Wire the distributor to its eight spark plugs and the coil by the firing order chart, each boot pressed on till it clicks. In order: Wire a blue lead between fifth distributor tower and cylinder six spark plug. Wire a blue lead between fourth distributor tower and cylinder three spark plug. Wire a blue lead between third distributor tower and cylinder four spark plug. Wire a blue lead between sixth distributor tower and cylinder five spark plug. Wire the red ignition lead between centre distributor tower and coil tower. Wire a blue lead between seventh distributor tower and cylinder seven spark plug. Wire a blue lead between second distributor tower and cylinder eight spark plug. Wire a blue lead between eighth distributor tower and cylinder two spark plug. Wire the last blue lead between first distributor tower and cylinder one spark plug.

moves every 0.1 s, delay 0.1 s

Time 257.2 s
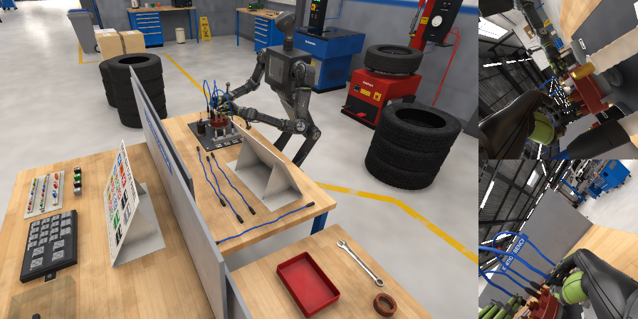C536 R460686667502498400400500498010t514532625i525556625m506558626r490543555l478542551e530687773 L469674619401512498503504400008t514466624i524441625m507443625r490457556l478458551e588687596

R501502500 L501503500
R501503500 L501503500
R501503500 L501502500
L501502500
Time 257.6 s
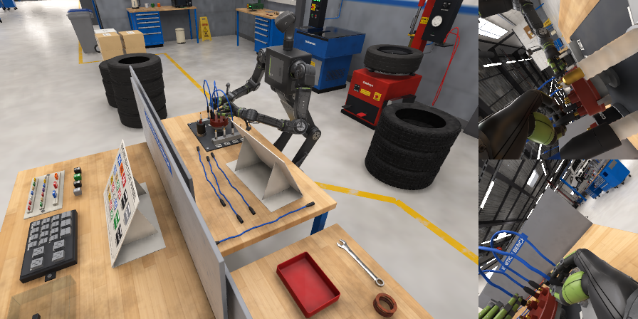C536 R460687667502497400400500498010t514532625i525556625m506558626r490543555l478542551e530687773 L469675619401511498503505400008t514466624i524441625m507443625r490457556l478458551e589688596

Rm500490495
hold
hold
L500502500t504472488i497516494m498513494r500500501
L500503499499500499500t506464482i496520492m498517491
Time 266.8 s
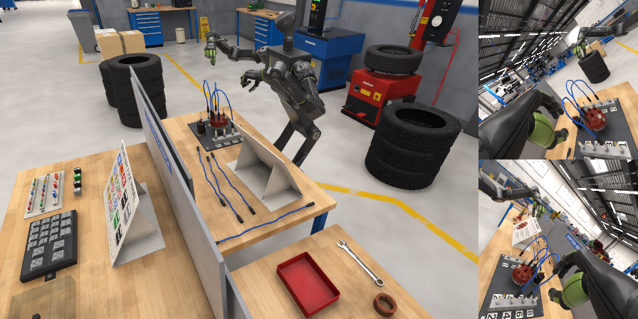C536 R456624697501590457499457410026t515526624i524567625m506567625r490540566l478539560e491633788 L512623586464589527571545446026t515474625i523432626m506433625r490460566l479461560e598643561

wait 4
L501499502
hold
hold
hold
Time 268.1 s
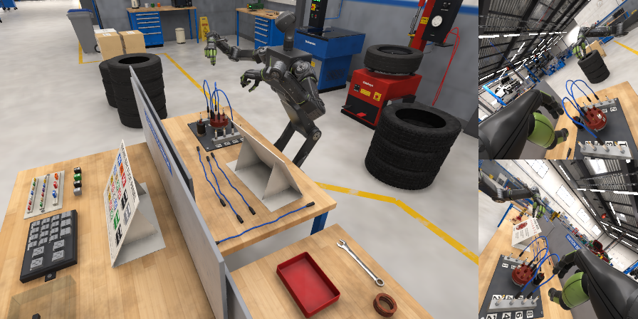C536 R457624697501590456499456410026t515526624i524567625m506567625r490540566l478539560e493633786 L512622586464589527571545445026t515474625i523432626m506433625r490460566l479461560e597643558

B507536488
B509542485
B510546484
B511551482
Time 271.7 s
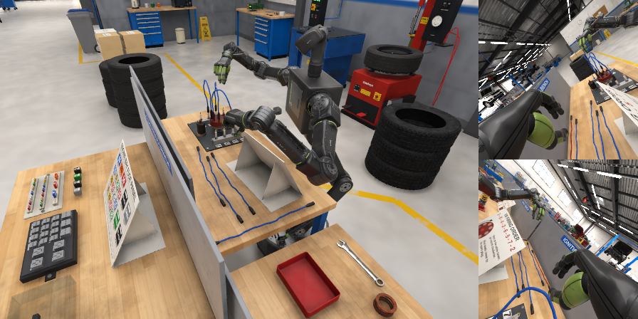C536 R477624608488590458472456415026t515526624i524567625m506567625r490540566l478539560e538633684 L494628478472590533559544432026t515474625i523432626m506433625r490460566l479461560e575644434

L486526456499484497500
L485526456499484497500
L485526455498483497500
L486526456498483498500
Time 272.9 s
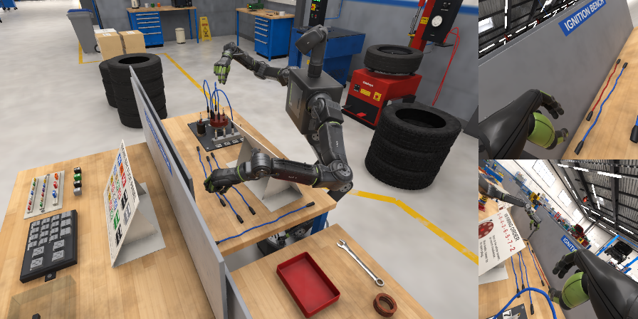C536 R477624608488590458472456414026t515526624i524567625m506567625r490540566l478539560e538633684 L479666432469595506595532492026t515474625i523432626m506433625r490460566l479461560e589648434

L500535497499481497500
L500535496499482497500
L500536496499483497500
L499537496499485497500
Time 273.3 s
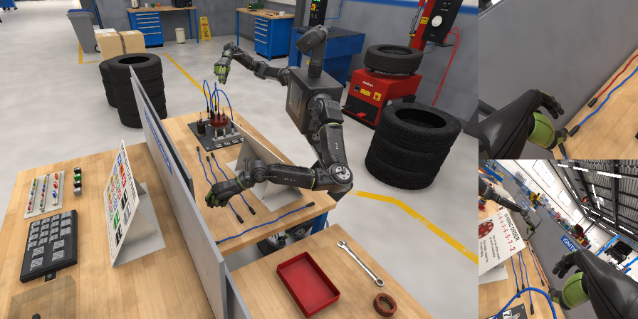C536 R477624608488590458472456414026t515526624i524567625m506567625r490540566l478539560e538633684 L479679430472596498595528515026t515474625i523432626m506433625r490460566l479461560e590653436

L497536496499488497500
L496532496499492498500
L496527497499495499500
L498519499499498500500
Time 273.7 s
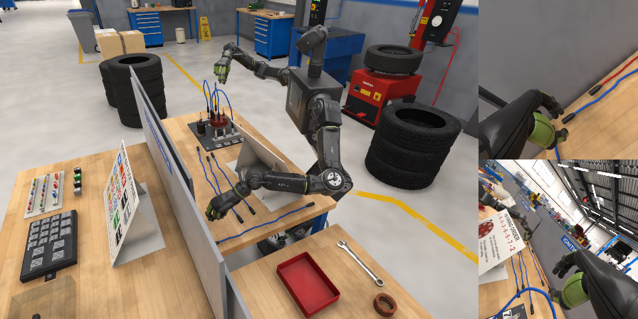C536 R477624608488590458472456414026t515526624i524567625m506567625r490540566l478539560e538633684 L478695428477597492591524534026t515474625i523432626m506433625r490460566l479461560e587663441

L499511499
L500505499
L500501500
hold
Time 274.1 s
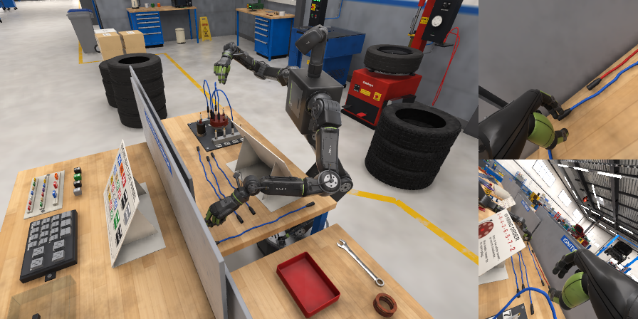C536 R477624608488590458472456414026t515526624i524567625m506567625r490540566l478539560e538633684 L476703427478597491590524536026t515474625i523432626m506433625r490460566l479461560e586666444

hold
Lt501492500i498491500m498492500
Lt503475495i497485501m498489501
Lt506465485i498483501m498486502
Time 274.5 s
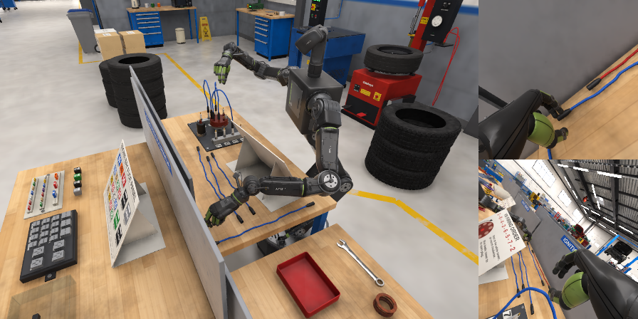C536 R477624608488590458472456414026t515526624i524567625m506567625r490540566l478539560e538633684 L476703427478597491590524536027t515472625i523430626m506431625r490460566l479461560e585666444

Lt507466481i499483500m499486501
Lt507470477i500485499m500487500
Lt504481484m500488499
Lt502490490m500490498
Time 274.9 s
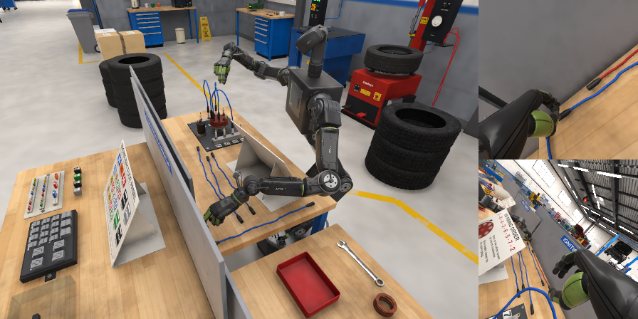C536 R477624608488590458472456414026t515526624i524567625m506567625r490540566l478539560e538633684 L476703427478597491590524536004t524427602i521405626m504411627r490460566l479461560e585666444

hold
hold
L497508500500499500500m500499500
L494515499
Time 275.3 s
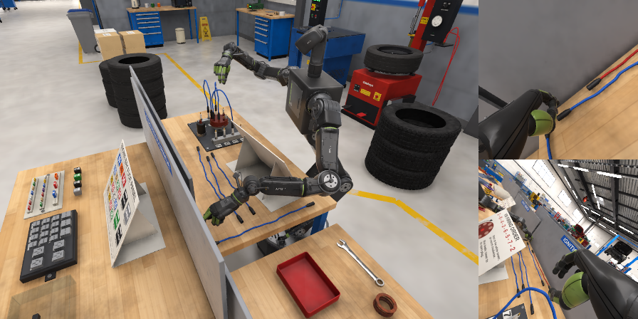C536 R477624608488590458472456414026t515526624i524567625m506567625r490540566l478539560e538633684 L476703427478597491590524536003t525421596i521403626m504403625r490460566l479461560e585666444

L494517499500499500500
L496514499
L498514500
L500512500
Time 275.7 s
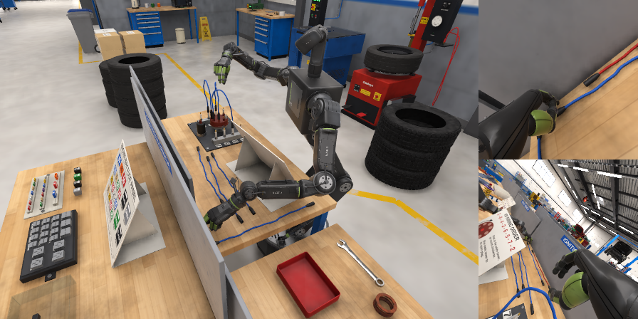C536 R477624608488590458472456414026t515526624i524567625m506567625r490540566l478539560e538633684 L473711427478597491589524538003t525421596i521403626m504403625r490460566l479461560e582669447

L502507500
L504503501
L510500504
L515498506
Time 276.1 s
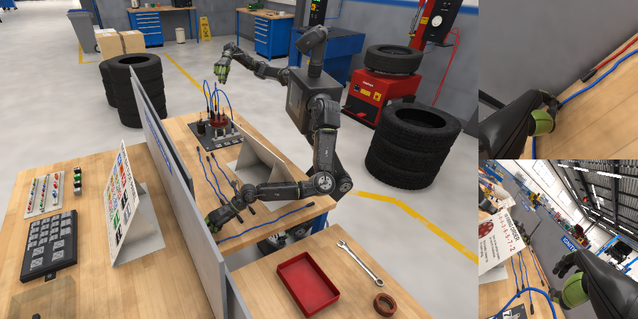C536 R477624608488590458472456414026t515526624i524567625m506567625r490540566l478539560e538633684 L474714427478597491589524538003t525421596i521403626m504403625r490460566l479461560e582671448

L514491505
L508484503e508492493
L502482501e502491493
L499483499e499493494
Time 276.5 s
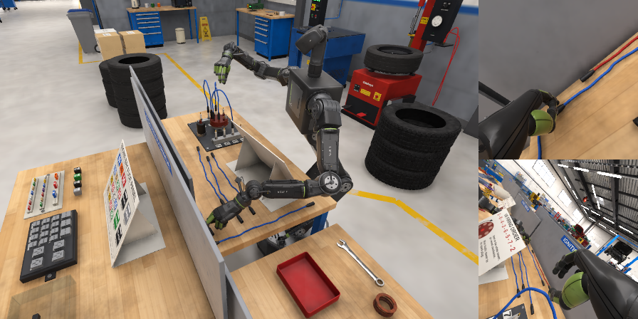C536 R477624608488590458472456414026t515526624i524567625m506567625r490540566l478539560e538633684 L479710429478597490589524538003t525421596i521403626m504403625r490460566l479461560e588669446

L499489499e498496497
hold
hold
hold
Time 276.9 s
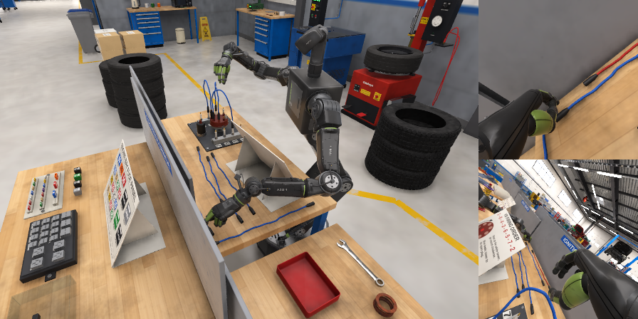C536 R477624608488590458472456414026t515526624i524567625m506567625r490540566l478539560e538633684 L478707428478597491589524538003t525421596i521403626m504403625r490460566l479461560e587667444

L499497500501500498500t496518516i503504500m502506500
L497494500501500495500t490553529i503511500m502512500
L495491500501499492500i502510500m502512500
L494491499502499491500i500510500m501512500
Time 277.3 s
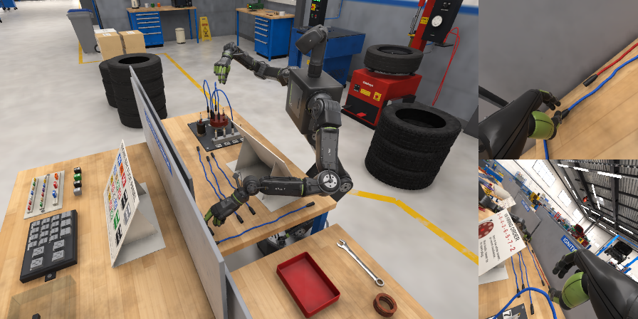C536 R477624608488590458472456414026t515526624i524567625m506567625r490540566l478539560e538633684 L477705428483598492590519538027t518453619i524411626m506411625r490460566l479461560e585667444

L494491500502500491500i500511500m500512500
L495492499502500492500i500511500m500512500
L497493500501500494500i500512500m500512500
L499495500501500496500t500496499i500501499m500501499
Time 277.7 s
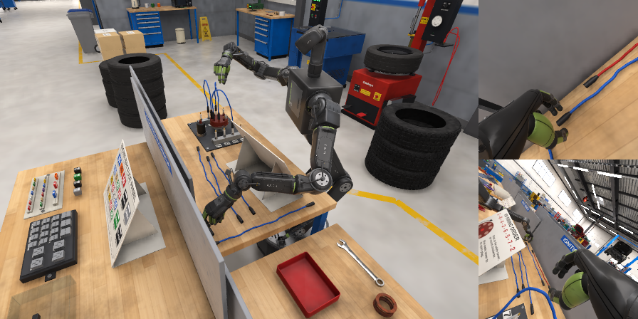C536 R477624608488590458472456414026t515526624i524567625m506567625r490540566l478539560e538633684 L475702428495600495592507539033t515474625i524424626m506427625r490460566l479461560e577664444

L500497500t501484496i499506499m500505498r500499498l500500498
Lt500497499i500504499m500503499r499500500l500500499
Lt501488496i499511498m500509498r500500498l500500498
Lt500510502i501502500m500501501r500500501l501500501
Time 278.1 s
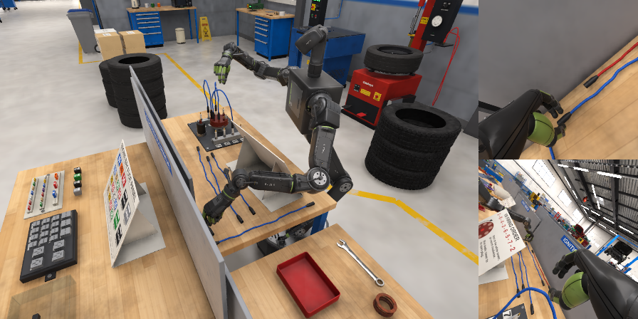C536 R477624608488590458472456414026t515526624i524567625m506567625r490540566l478539560e538633684 L475702428498600495592504539018t515465622i523431625m506432624r490460565l478461559e574663444

Lt500499500i500501500m500501500r500499500l501500500
Lt499511503i501498502m500497502r500500502l500500501
L500499500i500499501r500500501
L495503498501496499500
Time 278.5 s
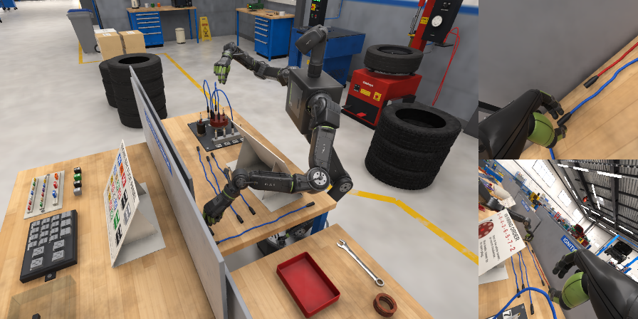C536 R477624608488590458472456414026t515526624i524567625m506567625r490540566l478539560e538633684 L475702428498600495592504539022t515470624i524433625m506433625r490460566l479461559e574663444

L490507496503493498500t500502500
L489511495504492498500
L491512495503493499500
L495513497
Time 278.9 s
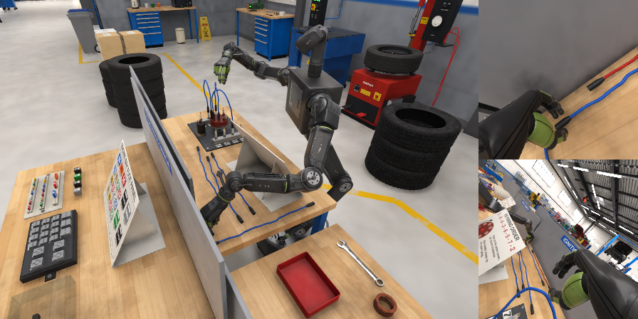C536 R477624608488590458472456414026t515526624i524567625m506567625r490540566l478539560e538633684 L471706426501600500588500548026t515473624i524433625m506433625r490460566l478461559e569664447

L499513499500498500500
L502511500
L502507500
L501503500
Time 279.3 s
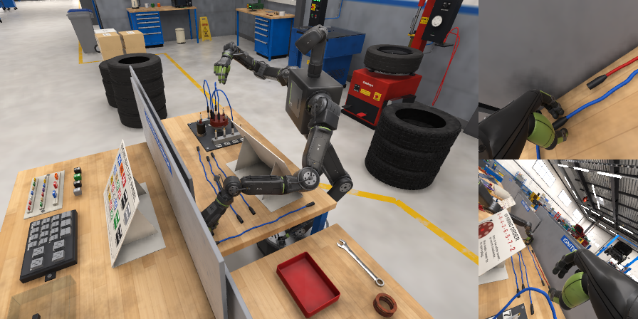C536 R477624608488590458472456414026t515526624i524567625m506567625r490540566l478539560e538633684 L470711426501600500586499550026t515473624i524433625m506433625r490460566l478461559e566666449

hold
hold
L501500500t500495500i500505500m500505500
hold
Lt500495500i500505500m500505500
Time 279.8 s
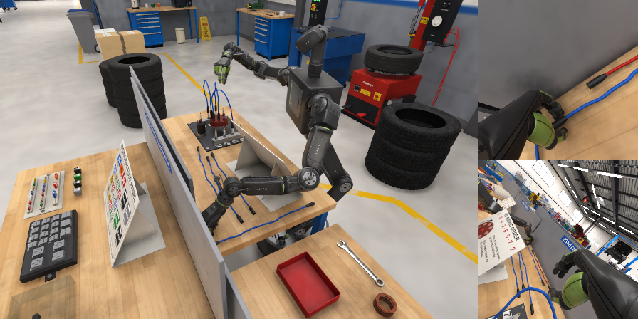C536 R477624608488590458472456414026t515526624i524567625m506567625r490540566l478539560e538633684 L470711426500600500586500550021t515471624i524435626m506435625r490460566l478461559e566666449

Lt500496500i500506500m500505500
Lt500496500i500506500m500505500
Lt500498500i500506500m500501500
Li500503499m500501499
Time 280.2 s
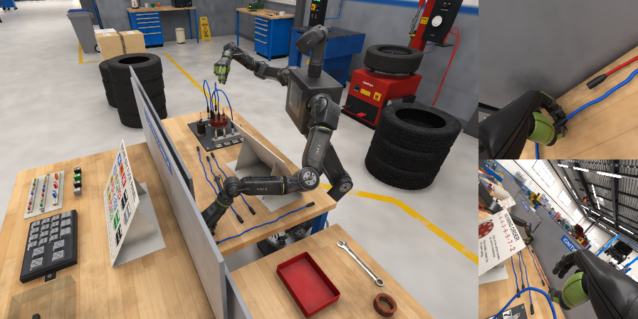C536 R477624608488590458472456414026t515526624i524567625m506567625r490540566l478539560e538633684 L469711426500600500586500550013t515468625i524440626m506439626r490460566l478461559e566666449

Lt501492497i499504498m500504498r500500499
Lt502484495i499507497m499508497r500500497l501500497
Lt502479493i498509497m499510496
Lr500500497
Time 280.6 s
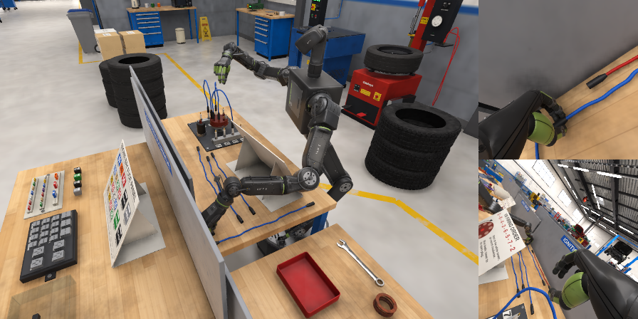C536 R477624608488590458472456414026t515526624i524567625m506567625r490540566l478539560e538633684 L470711426500600500586500550010t515466624i524442625m506440625r490460564l479461558e566666449

Lt502481493i498510497r500500497l501499498
Ll501499498
Lr500500497l500500498
Ll500500498
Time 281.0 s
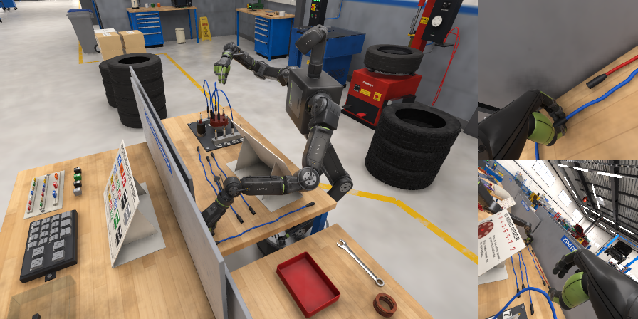C536 R477624608488590458472456414026t515526624i524567625m506567625r490540566l478539560e538633684 L470711426500600500586500550010t515466624i524442626m506441625r490460561l479460555e566666449

Lr500499497l500500498
hold
Lr500499498l500499498
hold
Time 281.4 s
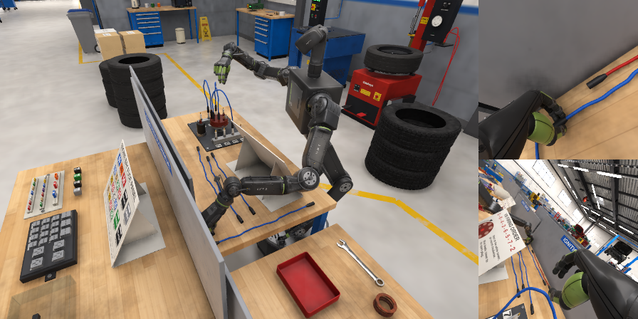C536 R477624608488590458472456414026t515526624i524567625m506567625r490540566l478539560e538633684 L470711426500600500586500550010t515466624i524442626m506441625r490459558l479460553e567666449

Li498510496r499499499
hold
hold
Lr500499499l500499499
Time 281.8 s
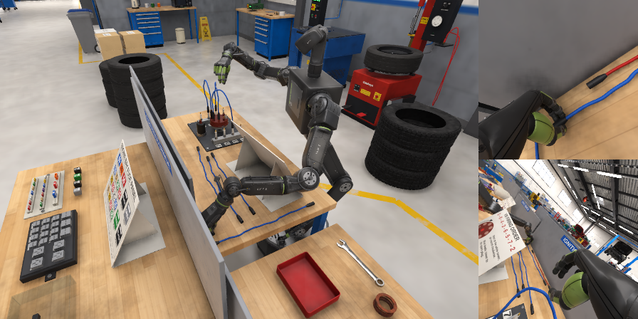C536 R477624608488590458472456414026t515526624i524567625m506567625r490540566l478539560e538633684 L470711426500600500586500550010t515466624i524442625m506441625r490458557l478459551e566666449

hold
hold
hold
hold
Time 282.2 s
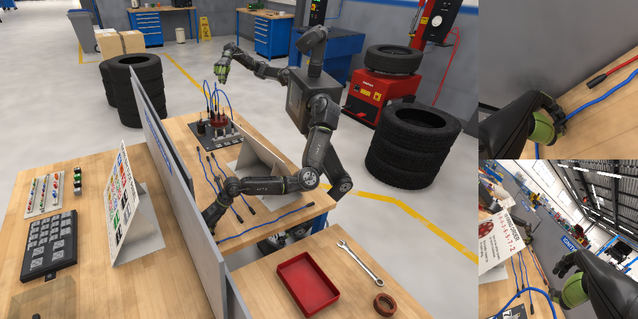C536 R477624608488590458472456414026t515526624i524567625m506567625r490540566l478539560e538633684 L470711426500600500586500550010t515466624i524442625m506441625r490457556l478458551e566666449

hold
hold
hold
hold
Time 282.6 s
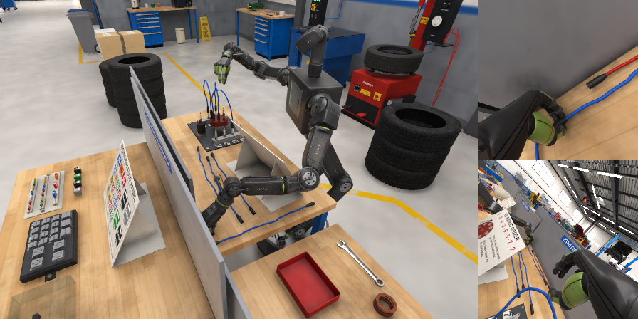C536 R477624608488590458472456414026t515526624i524567625m506567625r490540566l478539560e538633684 L470711426500600500586500550010t515466624i524442625m506441625r490457556l478458551e567666449

hold
hold
hold
R502497497500499503500 L502491500
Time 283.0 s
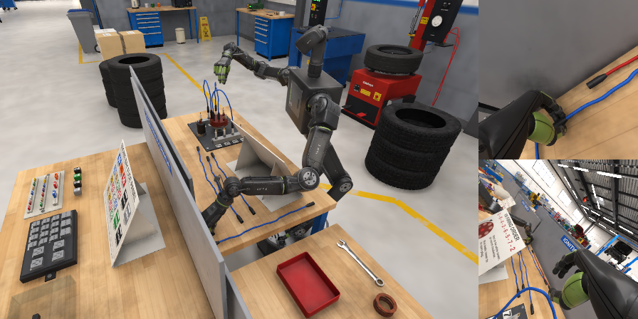C536 R477624608488590458472456414026t515526624i524567625m506567625r490540566l478539560e538633684 L470711426500600500586500550010t515466624i524442625m506441625r490457556l478458551e567666449

R502495494500498506500 L503481500500501500500
R502494492500498508500 L504470499500501501500
R503494492500497509500 L507464499499501502500
R503494491501497509500 L511458499499502503500
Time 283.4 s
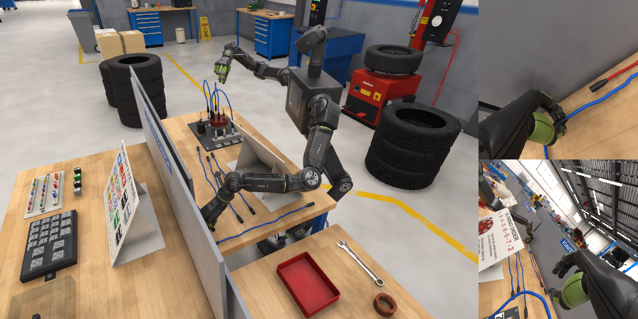C536 R477623606482589458477454414026t515526624i524567625m506567625r490540566l478539560e538633684 L470705426500600500587500549010t515466624i524442625m506441625r490457556l478458551e568665447

R503494491501497510500 L515454499499503503500
R503493490500496511500 L518450498498504503500
R503492489500496512500 L520447498498504504500
R502492488500496513500 L521447498498504505500e522476482
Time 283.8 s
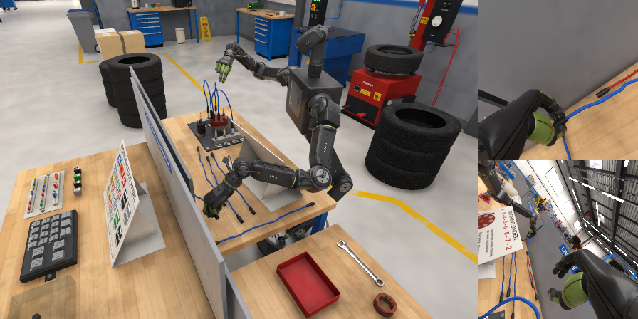C536 R477620601470585457490452413026t515526624i524567625m506567625r490540566l478539560e537634683 L477683425495600497589506545010t515466624i524442625m506441625r490457556l478458551e574659441

R502492488500496513500 L522448498498504505500e521476484
R503492488501496512500 L522447498498505505500e519475486
R503492489501496512500 L521447499498505504500
R502493489500496513500 L522447498497504504500t501481493r500499500
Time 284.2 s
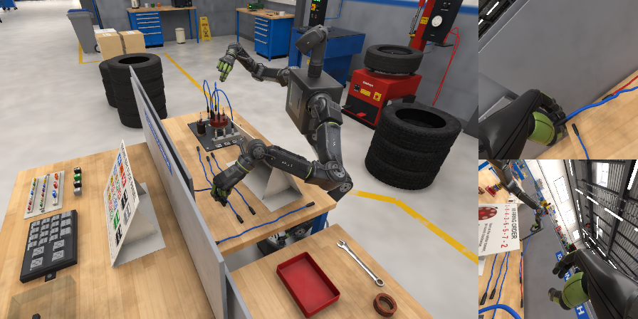C536 R478616596457579456504453412026t515526624i524567625m506567625r490540566l478539560e534635681 L486661424487599494591514539010t515466624i524442625m506441625r490457556l478458551e584649434

R502493489500496513500 L522447498497504505500
R502493489500496512500 L522448499498505505500
R503492489500496512500 L522448498498505505500
R502492490500496513500 L522447498498504505500
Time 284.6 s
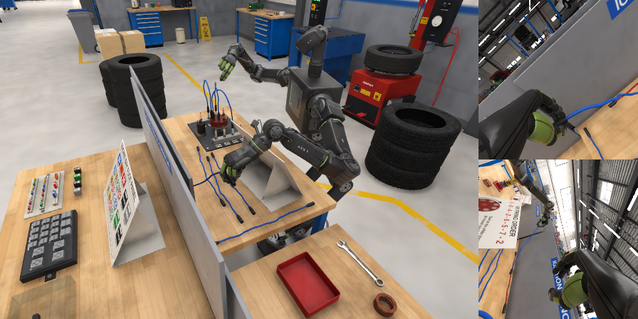C536 R478613591446570453518455412026t515526624i524567625m506567625r490540566l478539560e532637679 L495639424480597490592522532010t514466624i524442625m506441625r490457556l478458551e591638430

R502492490500496513500 L521448499498504504500
R502493489501496513500 L518448503499504504500
R502493490501496512500 L513452505501503504500
R502494492500496509500 L508462507503502504500e528448501
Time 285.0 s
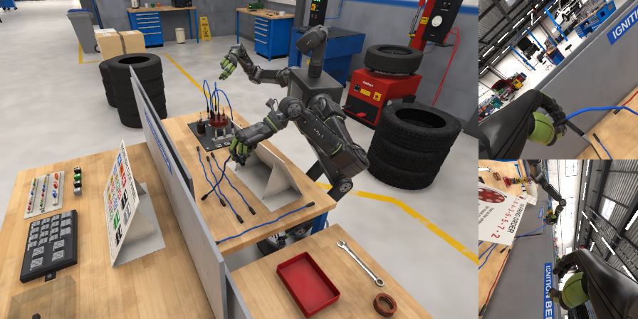C536 R478610586436559450532461413026t515526624i524567625m506567625r490540566l478539560e529638677 L502617424473596489592529526010t514466624i524442625m506441625r490457556l478458551e595628429

R501495494500497507500 L504471508504501503500e528449504
R502496495500498507500 L500476510505501502500e516458506
R501497495500498507500 L498475512505501503500
R501495493500497509500 L493469518509500504500
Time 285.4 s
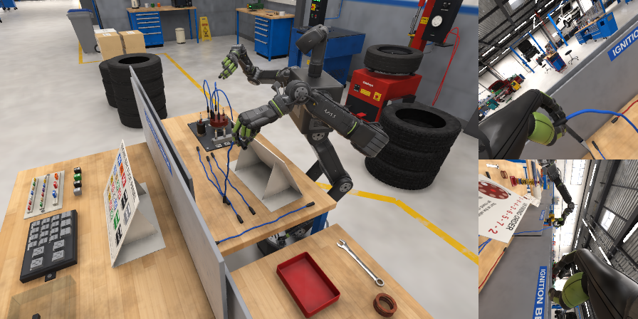C536 R478608582432552448539465415026t515526624i524567625m506567625r490540566l478539560e527639675 L503605428469595496592531526010t514466624i524442625m506441625r490457556l478458551e605608430

R501492491500497511500 L489461525513500504500
R502493490500496512500 L485459531515500504500
R502494490500496512500 L484459533515500504500
R502493490501496513500 L484459533515500504500
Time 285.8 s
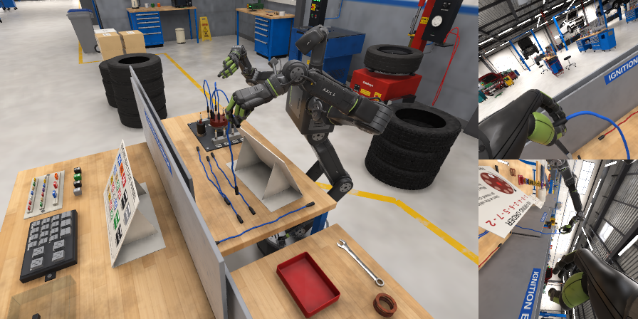C536 R478605578428540444549473417026t515526624i524567625m506567625r490540566l478539560e524641672 L497589439464593513590530531010t514466624i524442625m506441625r490457556l478458551e604590435

R502493490501496513500 L484460532516500504500
R502493489500496512500 L484460532516499505500
R501493489500496512500 L484460532516499504500
R500493489500496512500 L484459532516500504500
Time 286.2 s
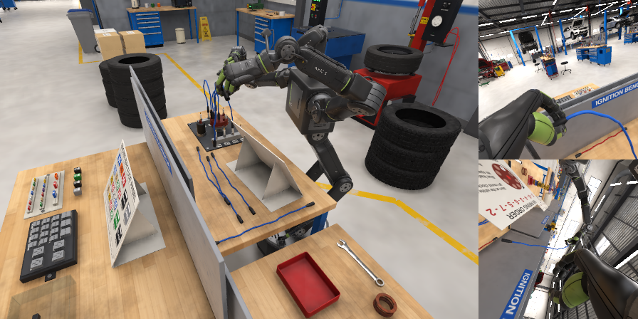C536 R478602573425527440558483420026t515526624i524567625m506567625r490540566l478539560e521642668 L489573454459585533588527538010t514466624i524442625m506441625r490457556l478458551e598577441

R499494489500496511500 L484460532516500504500
R497494488500496510500 L484461532516500505500
R496494488501497509500 L484461532516500505500
R495496488501498508500 L483460532516500504500
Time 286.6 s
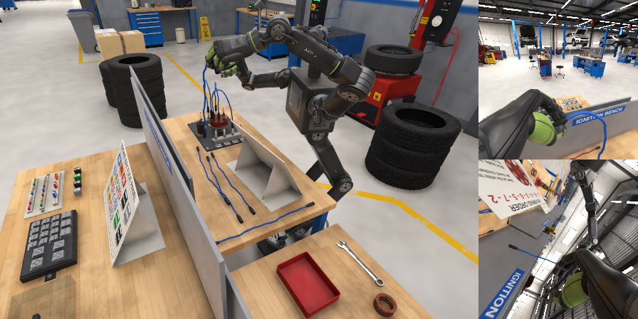C536 R477600568425517436564492423026t515526624i524567625m506567625r490540566l478539560e517643663 L482558467456575550587523543010t514466624i524442625m506441625r490457556l478458551e591568448

R493498488500498506500 L484461533515500504500e476489514
R492498489500499504500 L485462532515499504500e474495510
R492498490500499503500 L485464530515499504500e473498510
R493499491 L487470525513500503500e478496511
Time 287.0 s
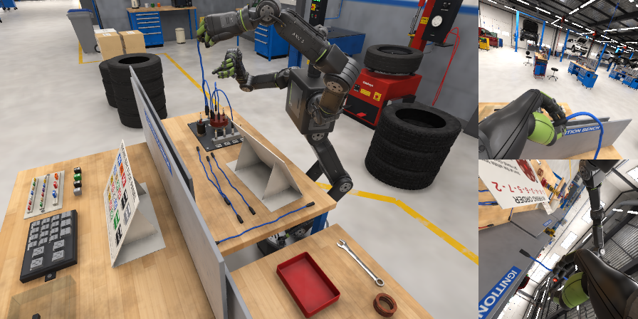C536 R473598562425510434566499425026t515526624i524567625m506567625r490540566l478539560e514644658 L475541481452559565586517548010t514466624i524442625m506441625r490457556l478458551e580563454

R494500493 L490476521510500503500e482496511
R496499495 L495481515507500503500e487498507
R497499496 L498488510505500502500e490500504
L500494505
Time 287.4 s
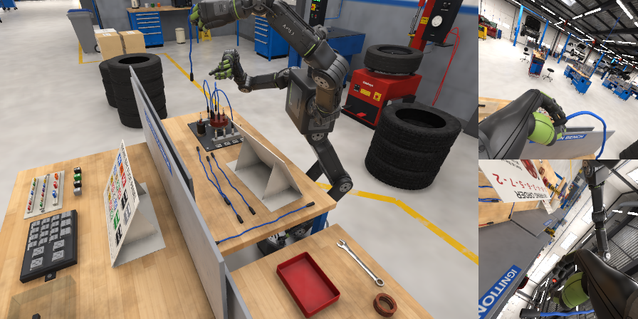C536 R470599559426509434566500425026t515526624i524567625m506567625r490540566l478539560e512644655 L469529491450546573585513550010t514466624i524442625m506441625r490457556l478458551e573562458

hold
L501499500
hold
hold
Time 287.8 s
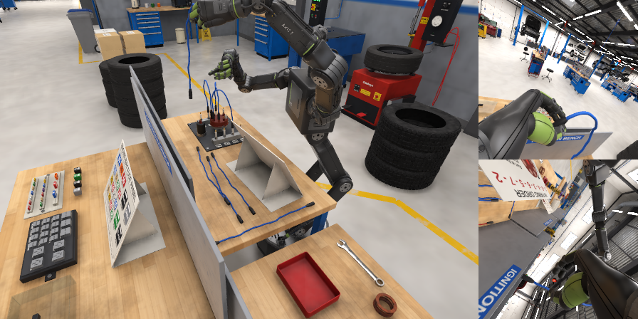C536 R469599558426509434566500425026t515526624i524567625m506567625r490540566l478539560e511643654 L469529492450545574585513551010t514466624i524442625m506441625r490457556l478458551e572562459

hold
hold
R502499501
hold
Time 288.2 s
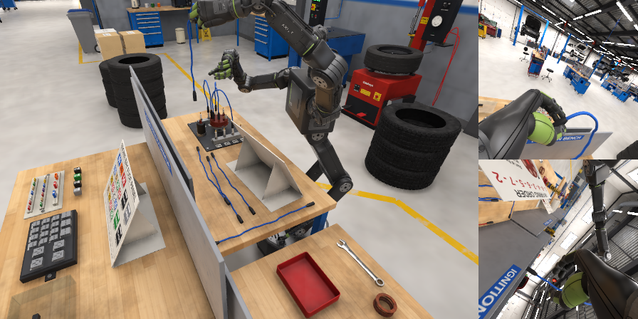C536 R469599558426509434566500425026t515526624i524567625m506567625r490540566l478539560e511643654 L469529492450545574585513551010t514466624i524442625m506441625r490457556l478458551e572562459

hold
R501499501
hold
hold
